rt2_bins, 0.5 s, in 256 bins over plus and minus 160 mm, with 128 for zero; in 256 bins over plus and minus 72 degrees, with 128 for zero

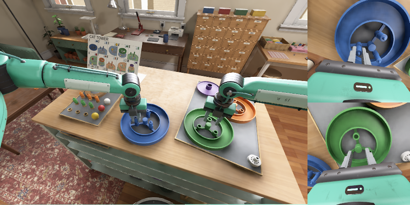R 492 -273 72, 1 1 -100, -44 -90 -1, 42. L 513 86 61, 2 0 -100, 0 -100 0, 17. Base. Camera 137 -1 556, 70 0 -71, 0 -100 0

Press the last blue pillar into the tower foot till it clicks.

0 128 128 128 128 128 128 159 127 128 114 128 128 128 254 128 128 128
